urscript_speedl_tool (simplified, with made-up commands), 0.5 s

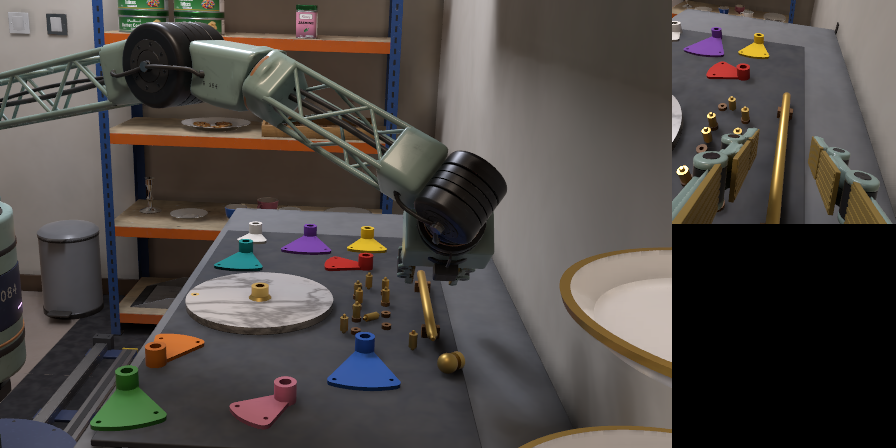R 170 410 1150, 4 57 82, 100 0 -5, 60. Base. Camera 1293, 1 28 96, 100 -3 0

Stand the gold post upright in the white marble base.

speedl(in_tool([-0.043, -0.002, 0.090, 0.00, 0.00, 0.00]), a=5)
rq_move(202)
set_base([0.000, 0.000, 0.000])
